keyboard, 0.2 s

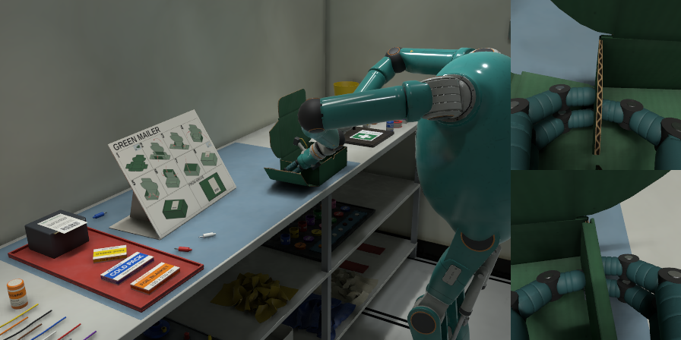R 209 679 2013, -41 75 51, 63 -17 76, 5, tips 0 -17 128, 12 5 132, -12 5 133. L 86 685 1816, -62 65 43, 55 -1 83, 0, tips 0 8 129, 12 -7 130, -12 -7 131. Base. Camera 709, -1 34 94, 100 4 0

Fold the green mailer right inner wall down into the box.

R> a1 f1 q1 j1 x4
